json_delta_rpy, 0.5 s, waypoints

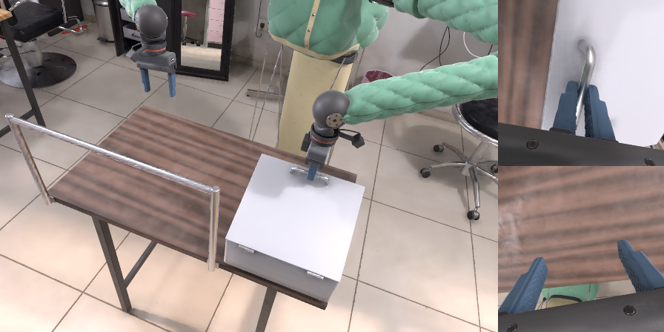R 677 -178 1012, 7 13 -99, 29 -95 -11, 80. L 644 364 986, 0 0 -100, 96 28 0, 10. Camera 1330 587 1653, -62 -38 -69, -60 80 10

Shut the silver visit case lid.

{"right": {"position": {"x": -0.1, "y": 0.2, "z": 0.2}}, "left": {"position": {"x": -14.2, "y": -4.5, "z": -31.8}, "rotation": {"roll": 0.3, "pitch": -2.1, "yaw": 0.3}, "grip": 0.08}}
